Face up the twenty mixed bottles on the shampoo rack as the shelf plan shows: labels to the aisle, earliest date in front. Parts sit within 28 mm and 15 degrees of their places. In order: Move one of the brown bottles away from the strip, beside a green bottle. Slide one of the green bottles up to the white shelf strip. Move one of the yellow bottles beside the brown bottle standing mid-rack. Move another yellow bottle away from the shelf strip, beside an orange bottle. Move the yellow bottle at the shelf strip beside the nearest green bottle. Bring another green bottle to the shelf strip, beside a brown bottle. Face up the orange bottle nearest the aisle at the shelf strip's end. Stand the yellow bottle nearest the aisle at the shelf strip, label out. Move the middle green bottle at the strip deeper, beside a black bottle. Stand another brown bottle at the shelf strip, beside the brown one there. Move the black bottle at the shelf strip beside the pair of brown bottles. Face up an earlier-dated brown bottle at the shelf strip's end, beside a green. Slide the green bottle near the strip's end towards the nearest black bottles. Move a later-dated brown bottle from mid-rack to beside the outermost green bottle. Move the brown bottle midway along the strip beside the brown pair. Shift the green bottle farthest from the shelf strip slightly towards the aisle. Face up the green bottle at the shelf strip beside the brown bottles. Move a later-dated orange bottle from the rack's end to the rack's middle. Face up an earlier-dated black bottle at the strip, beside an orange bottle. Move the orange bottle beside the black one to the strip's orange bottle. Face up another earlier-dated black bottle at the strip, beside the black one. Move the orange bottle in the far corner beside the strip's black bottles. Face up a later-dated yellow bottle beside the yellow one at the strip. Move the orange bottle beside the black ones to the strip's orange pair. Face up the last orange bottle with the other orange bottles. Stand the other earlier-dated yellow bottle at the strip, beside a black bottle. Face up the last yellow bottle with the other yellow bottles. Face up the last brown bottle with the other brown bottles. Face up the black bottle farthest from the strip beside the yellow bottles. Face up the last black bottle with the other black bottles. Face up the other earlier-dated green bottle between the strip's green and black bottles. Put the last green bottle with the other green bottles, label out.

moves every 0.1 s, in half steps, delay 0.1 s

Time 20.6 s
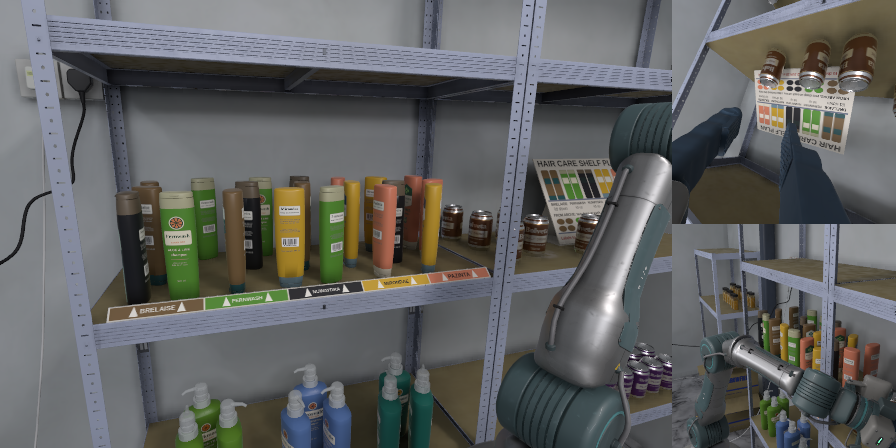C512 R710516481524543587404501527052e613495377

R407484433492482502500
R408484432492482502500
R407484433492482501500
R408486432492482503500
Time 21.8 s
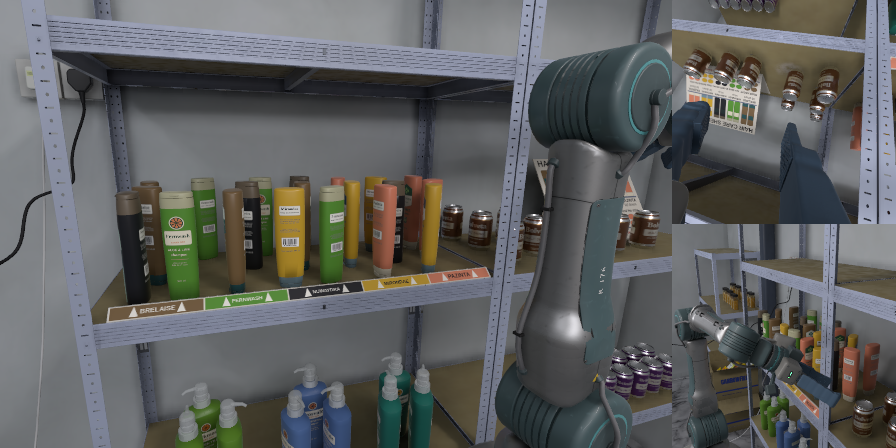C512 R649511448495553585400501493082e568487352

R387506487496488502500
R387506486496488502500
R387506487498488500500
R387506488498488500500
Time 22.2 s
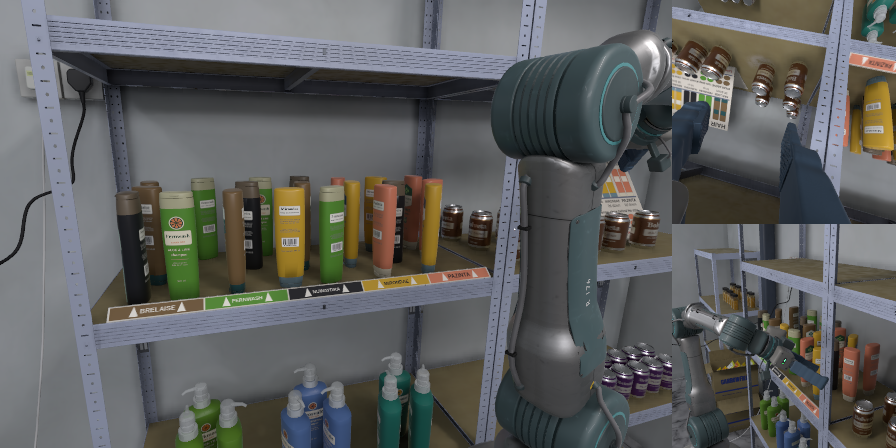C512 R625513446488555583401501485082e555491342

R388506488498488502500
R390506489496488501500
R390506489496488499500
R388504487498488500500
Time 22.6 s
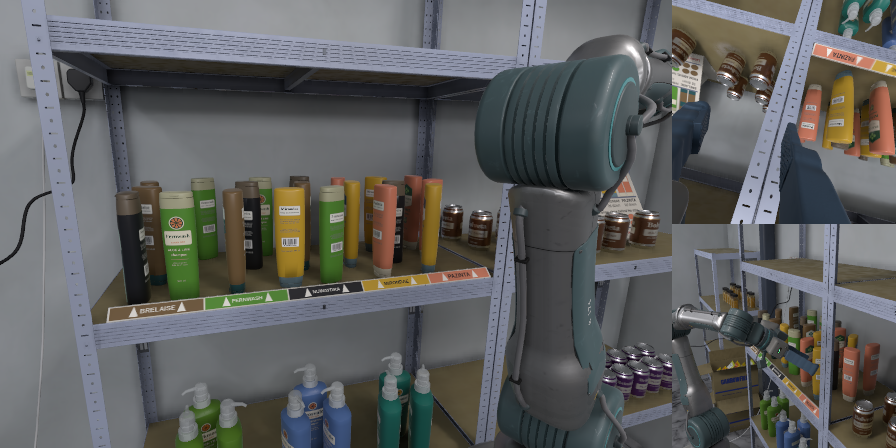C512 R602515444482557581402501478082e548496327

R389504489498486501500
R394504493498480501500
R399502504500472500500
R408500511500464500500
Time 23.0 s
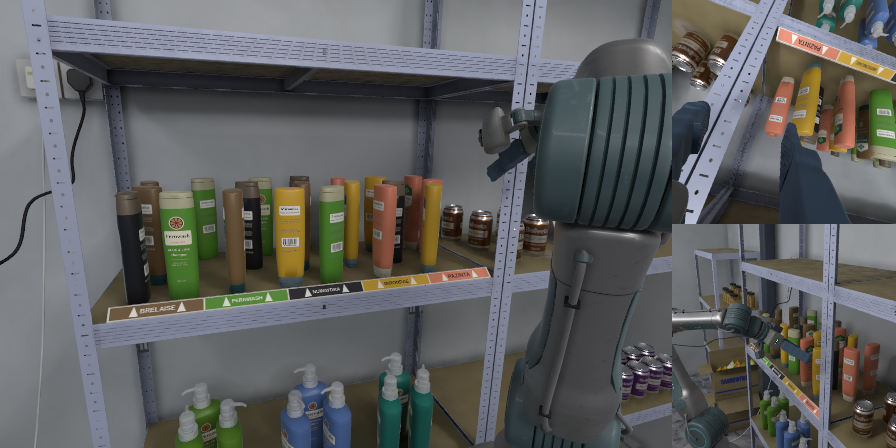C512 R579516443472557577406501465082e555500313

R414498515499460502500
R420498518499458502500
R419498520501458503500
R418498522501458503500
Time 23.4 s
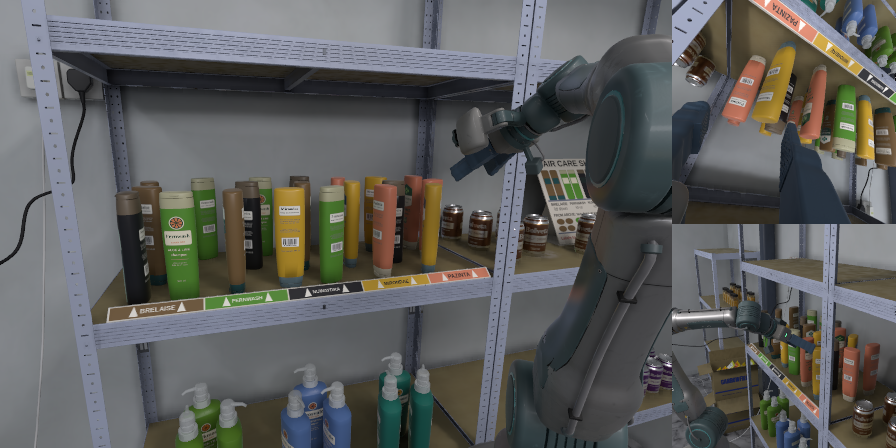C512 R561516446451558566420501440082e565496316

R417496521500460503500
R418496523500460500500
R419498523500460500500
R418498524501458502500
